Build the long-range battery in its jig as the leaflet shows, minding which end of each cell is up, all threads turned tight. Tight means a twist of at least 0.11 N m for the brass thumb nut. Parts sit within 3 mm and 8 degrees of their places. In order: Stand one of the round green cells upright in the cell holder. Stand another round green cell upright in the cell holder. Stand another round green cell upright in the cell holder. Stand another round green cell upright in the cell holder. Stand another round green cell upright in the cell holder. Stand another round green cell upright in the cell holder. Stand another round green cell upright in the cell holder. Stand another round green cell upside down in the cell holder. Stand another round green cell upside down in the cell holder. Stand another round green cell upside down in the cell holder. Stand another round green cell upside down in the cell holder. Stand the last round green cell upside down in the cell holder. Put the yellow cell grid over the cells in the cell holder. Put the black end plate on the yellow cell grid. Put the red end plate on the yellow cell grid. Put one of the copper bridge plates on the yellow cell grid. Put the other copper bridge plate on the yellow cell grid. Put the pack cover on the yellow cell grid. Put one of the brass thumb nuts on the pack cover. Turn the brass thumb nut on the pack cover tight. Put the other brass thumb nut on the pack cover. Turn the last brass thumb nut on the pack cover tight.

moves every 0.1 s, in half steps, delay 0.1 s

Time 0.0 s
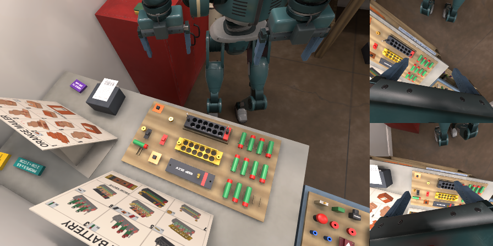C564 R478601358500600500600500500110e441549424 L555595338501600500600499500110e618554374

hold
R500494500 L500494500
R500480500e500482500 L500480500e500482500
R500464500e500464500 L500462500e500464500
R500452500e500454500 L500452500e500454500
R500452500e500454500 L500454500e498454501
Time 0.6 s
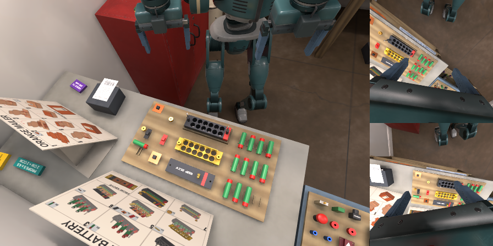C564 R477594358500600500600500500110e441543424 L555587338501600500600499500110e618548374

R500458500e500456500 L500460500e500456500
R500474500e497466499 L500472500e504466498
hold
R500500500
hold
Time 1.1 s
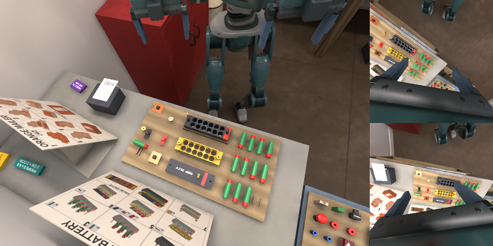C564 R478588358500600500600500500110e441536423 L555582338501600500600499500110e618541374

hold
hold
B502500497
B509499487
B521496472
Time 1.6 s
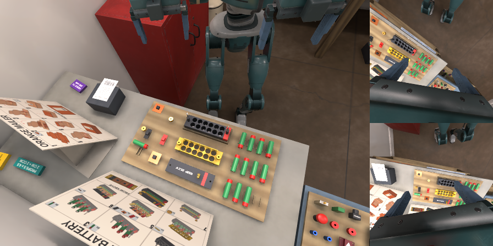C564 R476588359500600500600500498110e441536424 L553581337501600500600499499110e617541372

B533493455
B543491442
B549490434
B551490431
B550490431
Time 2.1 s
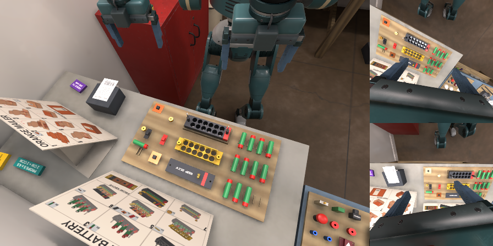C564 R454588355500600500597500478110e432536427 L524582318501600500598499478110e594541339

B545490437
B538492447
B528494461
B516497477
hold
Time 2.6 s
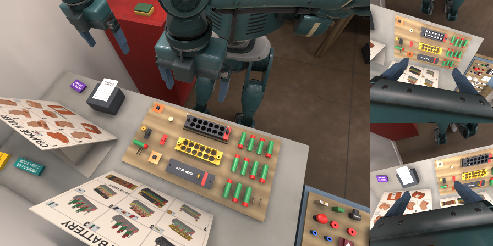C564 R434588356501600500592499461110e426536431 L497582307501600500592499461110e570541317

hold
hold
hold
hold
hold
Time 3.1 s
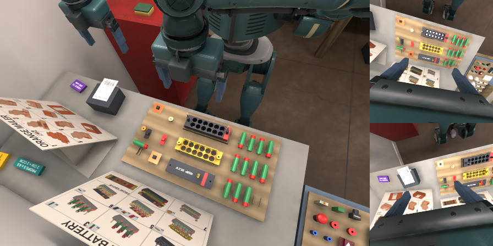C564 R434588357501600500592500461110e426536431 L497582308501600500592499461110e570541317

hold
hold
R496500502499504498500
R490502507498512496500
R483504512498520495500
R477506517499528492500
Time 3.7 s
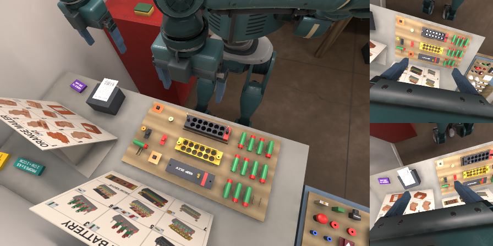C564 R433589358503600499589497454110e425538433 L497581308501600500592499461110e570541317

R472510521499536487500
R470514526499544483500
R467520530500550480500
R465526531501556478500
R470534531503560472500e483554540
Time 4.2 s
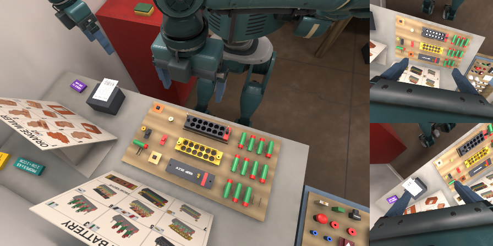C564 R425593365518598494561485422110e420548442 L497581308501600500592499461110e570541317

R475544528508564468500e481562537
R482552523512564464500e479570527
R490558517515564460500e478580520
R502564510520560456500e478590514
R516568502527556453500e478592499
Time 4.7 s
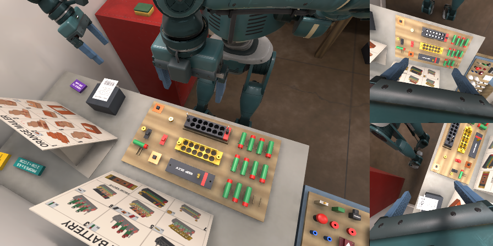C564 R422607370545588488503485401110e415568449 L497581308501600500592499461110e570541317

R530572489534552452500e478596486
R543570479541546454500e481600471
R556566469544538456500e482596455
R562564457545528463500e486588438
R559558437536514478500e489580420
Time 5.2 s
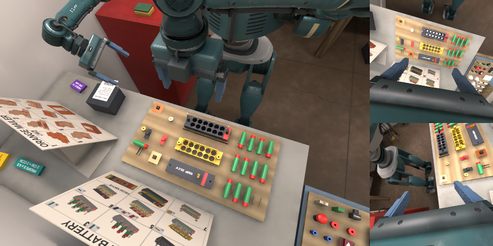C564 R434625363573568494467528410110e410593440 L497581308501600500592499461110e570541317

R540552412516502497500e493568405
R518544392491490519500e498548392
R500534377473482534500e503530389
R495520371468478541500e508512385
R499506374473476543500e514496384
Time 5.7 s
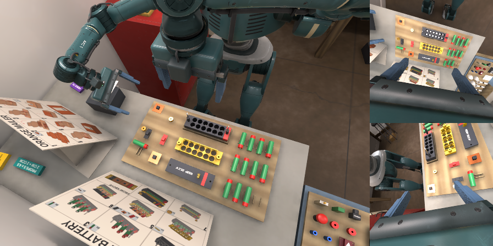C564 R440636335562579497473517405110e410605411 L497582308501600500592499461110e570541317

R507498388483480545500e519480389
R517496409498488545500e524472400
R521494434511496545500e529466406
R519492454518504545500e530456415
R514488468518510547500e529448428
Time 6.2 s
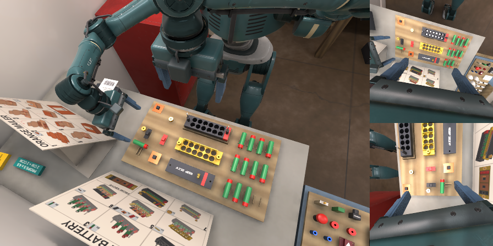C564 R444634313526596503478509403110e417597384 L497581308501600500592499461110e570541317

R508484474516512546500e530448439
R504478479513514544500e531452447
R498474481509514540500e529456457
R495474485505512537500e528462464
R494476487501510532500e524468470
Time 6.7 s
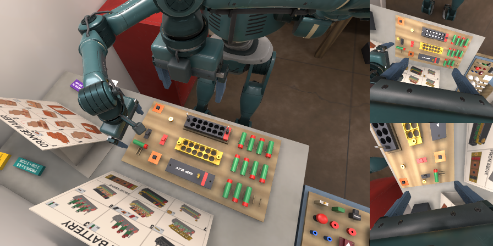C564 R445628307488599512463507407110e425585371 L497581308501600500592499461110e570541317

R496478491501510526500e518472481
R497482493499508518500
R498490495500504511500
R499496498
hold
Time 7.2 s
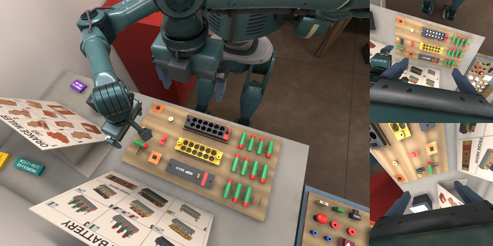C564 R444624305474596513457501410110e428581367 L497581308501600500592499461110e570541317

hold
R502508499 L508502492498500501500
R504520498500500500460e499496503 L516510482496500502500
R504550498500500500460e500496500 L526538471493500503500
R504580498498500501460e499514498 L534570463491500504460
R503604497500500500460e498538501 L540590456489500505460
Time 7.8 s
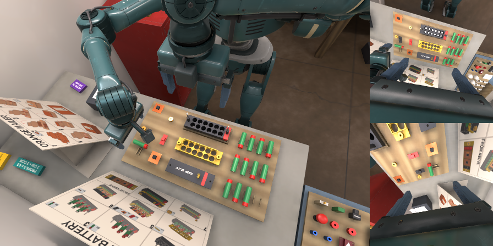C564 R445632305474596513457501410095e428582368 L501587303499600496592499461110e577544313

R501612497499500498460 L539600454489500505460
R500608500500500500460 L540606456489500505460
R496598502498500501460 L538608457489502505460
R496572502498500501461 L538606457489502505460e539540479
R495548504 L536608458491500504460e534538483
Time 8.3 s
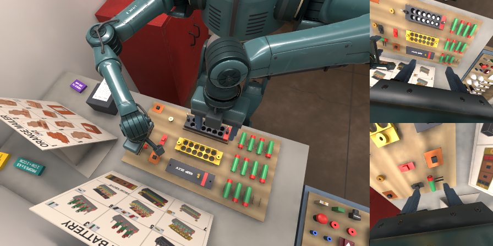C564 R445659305474596513457500410050e429593367 L512614291494599486592500461066e590554306

R496524502 L535608460491500504462
R498508501 L533608461491500504500
L532608459491500504500
L531608460491500504500
L525602463491500504500
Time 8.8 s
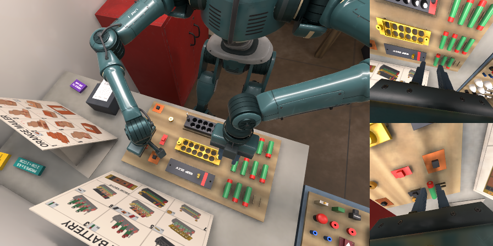C564 R444663305474596512457500410024e429595367 L520643281491597478592500461024e596567302

L520594467493500503500
L514572476495500502500e495532493
L507548486
R500500500 L501522493
hold
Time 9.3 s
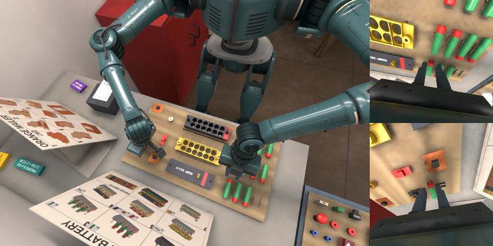C564 R444663305474596512457500410024e429595367 L524662274489596474592500461024e596575300

hold
hold
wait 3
L496508495499500498500
L493516490499502498500
L493524490
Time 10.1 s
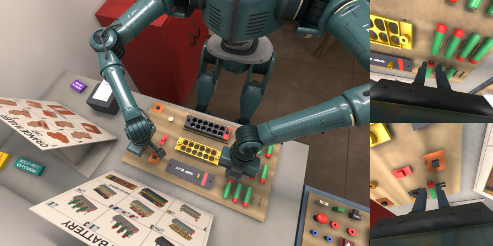C564 R444663305474596512457500410024e429595367 L523664273489596473592499460024e594576300

L496526491
L498524495
L498518495
L498512496
hold
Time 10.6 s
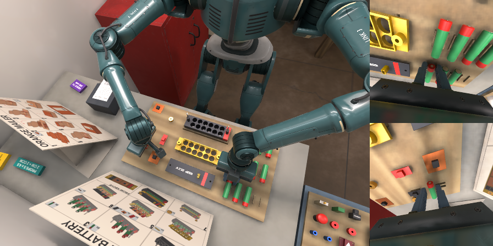C564 R444663305474596512457500410024e429595367 L523669271489596473592499460024e592580299

hold
L500500500500500500476
hold
hold
hold
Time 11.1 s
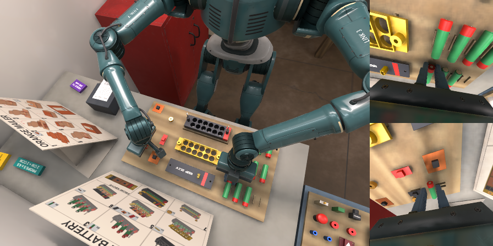C564 R444663305474596512457500410024e429595367 L523670271489596473592499460017e592580299

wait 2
L500478500
L501454502501498502500
L499422512509492509500
L497400523518486516500
L497384538529476526500
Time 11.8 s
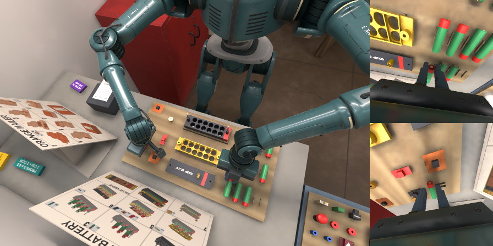C564 R444663305474596512457500410024e429595367 L523658273486596477593505464017e599573300

L497382552541468534500e571470517
L495386563554462537500
L494394570563458538500
L494410575570458535500
L495424577577460530500
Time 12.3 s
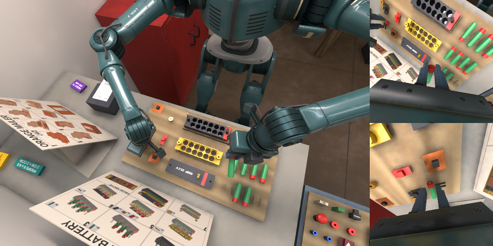C564 R444663305474596512457500410024e429595367 L521629289459591509591541505017e617571305

L493442578580462523500
L493456578582466518500e535530511
L494480575585472515500
L496504574585476510500
L496546570579482506500
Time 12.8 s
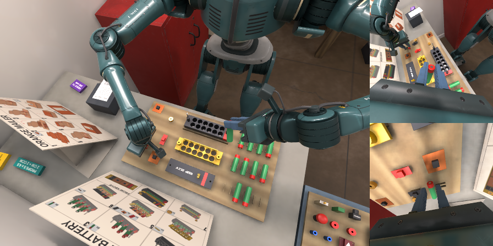C564 R444663305474596512457500410024e429595367 L520617309436559549574531559017e626581308

L496584561571488502500
L497608543550494500500e488576499
L500612524529498500500e482566499
L500592511e485548500
L500564504504498498500e489530500
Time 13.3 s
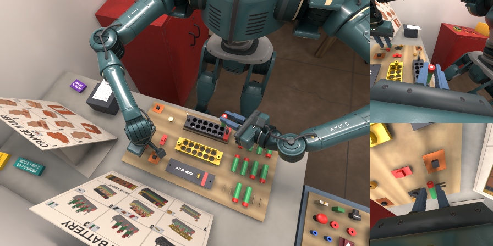C564 R444663305474596512457500410024e429595367 L519640320431530566569500572017e623600308

L501532502
hold
hold
hold
hold
hold
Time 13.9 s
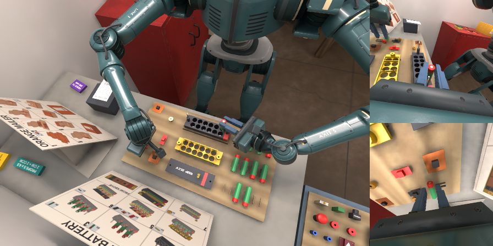C564 R444663305474596512457500410024e429595367 L519646321431530565568499573017e623601308

hold
R506504499 L498498501499500503500
R513508499501498502500 L496498502500500504500
R509512500 L498504501
R501516502 L500510500
R495520502 L500512500
R493522503 L500514500
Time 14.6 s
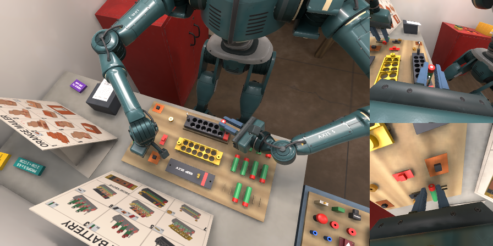C564 R446666305473595513458500409024e430596366 L519647321430529565568500573017e623603308

R495522502 L500516500
R495518502 L500516500
R498512501
hold
hold
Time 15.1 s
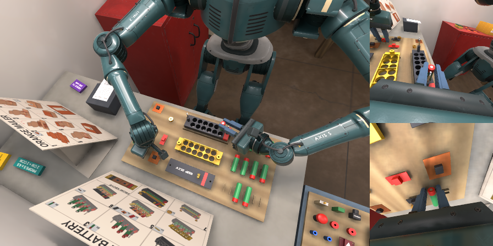C564 R444670306473596513458500409024e430598367 L519651321430529565568500573017e622604308

R500500500500500500476
hold
hold
hold
hold
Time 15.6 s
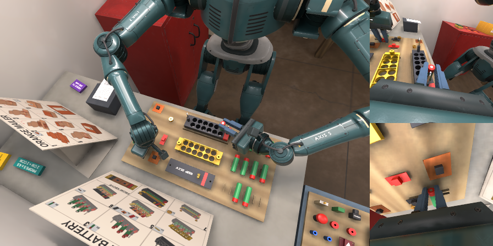C564 R444670306473596513458500409017e430598367 L519650321430529565568501573017e622604308

hold
R500482500 L500510500
R505462502500498496500 L501520502
R520440506497498484500 L501520502
R537426514495496469500 L500512500500500500510
R556414523493492455500 L500506500500500500506
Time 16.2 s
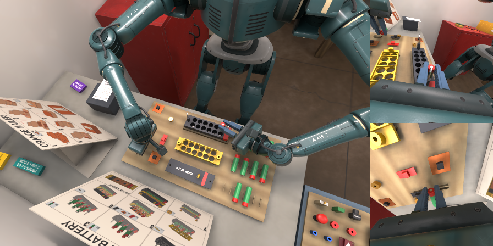C564 R448659307484598510460503408017e426594370 L519654321430529565568501573021e621606308

R572412529492490442500 L500498500
R582416532489490435500 L500480500
R587422534487490431500 L501458497500500496500
R592426536483490427500 L510438489506498480500
R595434537479490424500 L522428480512494462500e514422492
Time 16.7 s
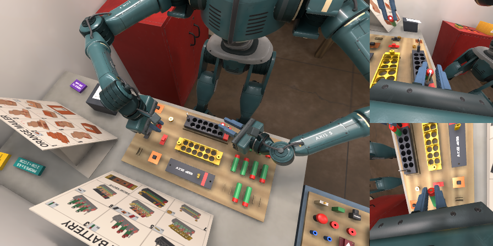C564 R470638316540592501474512404017e416595385 L520646320431532566568495573023e623601308

R595446537477490423500 L535442469518486442500e510412493
R595462537475492424500 L543466464520480428500e501414493
R595492537473496424500 L548488459520474421500e491422495
R590522535475498428500 L547502457517470420500e485432496
R565556524480500445500 L546510460514466422500e479438496
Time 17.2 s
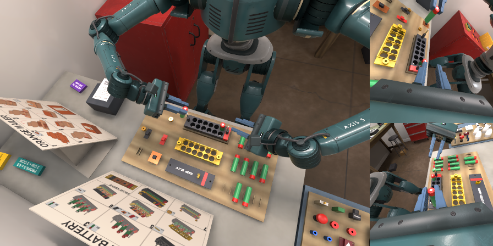C564 R495632326589545489486504401017e414611401 L531638311449560561534449579023e623580306

R540578515487500466500 L548516459510462423500
R517574508494500485500 L548522459506456425500e479460498
R506554504498500495500 L548526461503452427500e483482497
R503528501 L548532461497450429500e485492496
L548536461493448431500e482496495
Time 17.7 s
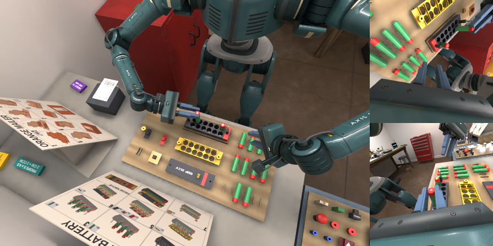C564 R500647329595529487487500401017e419623405 L544645300476584549463446575023e618571306

L547540464488446433500e482502493
L547544464483444437500e483510492
L546550466479446444500e483512492
L543552474481450452500e485522491
L530546484485464465500e490524493
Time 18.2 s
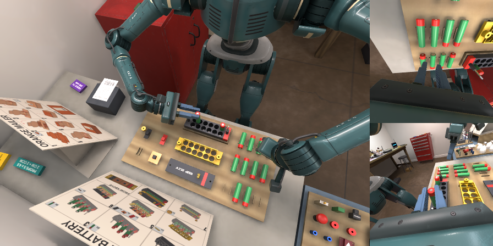C564 R500647328595529487487500401017e418623405 L556657291506595531413490548023e614574304

L519538494489478481500e496522495
L509524500494490492500e497512497
L503508501e497500499
Le500500500
hold
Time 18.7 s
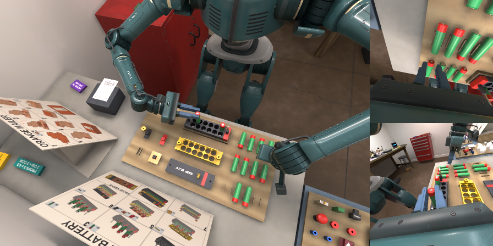C564 R500647329595529487487500401017e418623405 L558662290512596527408500539023e613576303

R500500500
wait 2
R504500500 L502508504500502500500
R512500501 L502518505
L503526507500502500500
R503502501 L503528507
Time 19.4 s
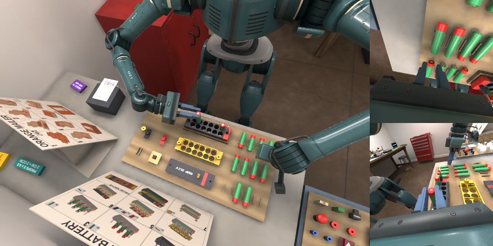C564 R501647329595529487487500401017e419623405 L559664291512596527408500540023e613578303

R500506500 L503524507
R500510500 L502520505
R500514500 L502512504
R500516500 L501506502500500500477
R500518500 L500502500
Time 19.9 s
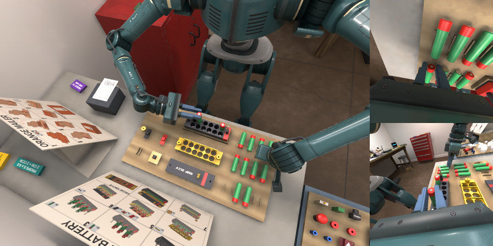C564 R502649329595529487487500401017e419624405 L559669293512596527408500540023e613580303

R500516500
hold
hold
hold
hold
hold
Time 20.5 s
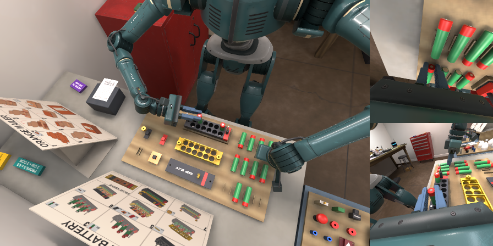C564 R502652329595529487487500401017e420625405 L559670293512596527408500540017e613580303

R499510498 L500482500
R499520498 L495462502502504504500
R500520500 L482442508508516514500
R498512501500502500510 L468432516516530526500
R500506500500500500506 L453426523520542539500
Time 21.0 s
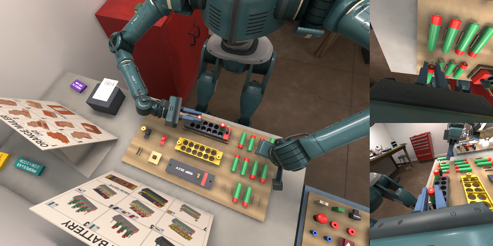C564 R502655329595529487486500401023e421626405 L556659294506595531414489550017e616577304

R500498500 L443424530523550551500e516496506
R500480500499500503500 L438430532519552557500
R503460501494500507500 L438436532516552561500
R516452506478498525500 L438442534510550563500
R531454510460492548500 L438446532508548567500
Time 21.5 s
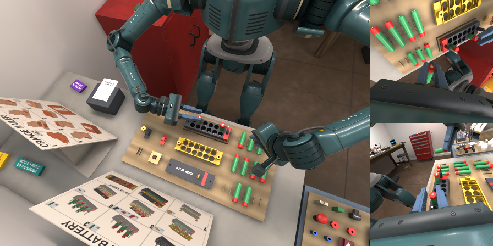C564 R503649329592535485487492401023e418622405 L540641302478584549462446576017e620579305

R541460513451486563500 L438452532504546568500
R541466514451480568500 L438456532500544570500
R541472514454474569500 L438462532495540572500
R539474513457470571500 L438470532491536574500
R539476513464466573500e535438386 L438478532487532576500e496546502
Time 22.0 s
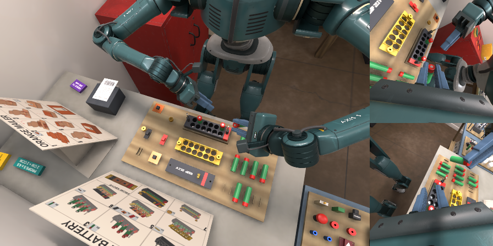C564 R513640333562575476524453415023e417607389 L524630311452562562531446578017e620589305

R537478514469462573500e556428375 L438488532486528576500e492552501
R535478515476458574500 L440508533483522575500
R535478515483456575500 L442530532481518572500
R534478518491454574500 L454556525482512558500
R528482518498456569500 L469576518487508541500
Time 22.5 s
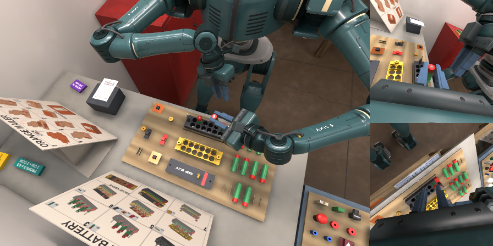C564 R522634337513595472579474445023e440586357 L508634319433534566568491573017e616607306

R513486518502464554500 L484570509493504523500
R501490517503476536500 L493552505
R496494511502488519500 L498528501
hold
hold
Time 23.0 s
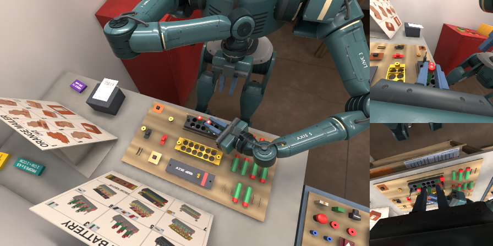C564 R524631340489596473592500462023e454576350 L506646320431529566569500572017e613616309

hold
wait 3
L500502500
L502504499
L502508499
L500510500
